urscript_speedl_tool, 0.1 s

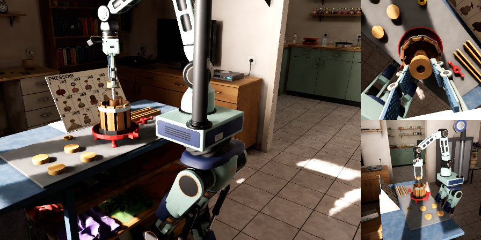R -294 279 1312, 0 100 0, -33 0 94, 49. Base. Camera 1363, 0 33 94, 100 -1 0

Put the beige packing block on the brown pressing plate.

speedl(in_tool([0.003, 0.002, 0.059, 0.00, 0.00, 0.00]), a=5)
rq_move(192)
set_base([0.000, 0.000, 0.00])
